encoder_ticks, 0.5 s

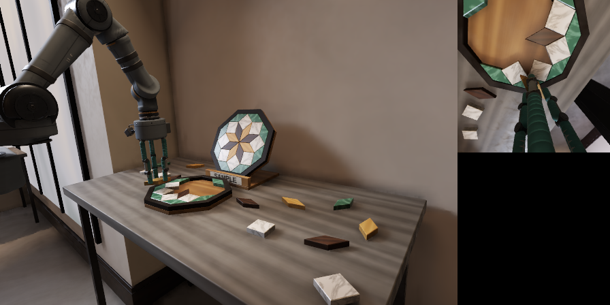R joints 40 -46 32 120 -8 33 20, 503 -66 68, 0 0 -100, -38 -92 0, 41. Torso joints 768. Base. Camera 76 -834 317, 70 68 -21, 69 -72 -6
2504,1522,2408,3410,1956,2423,2275,41,768,0,0,2048

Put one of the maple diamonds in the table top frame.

2558,1589,2459,3331,1940,2451,2084,38,768,0,0,2048
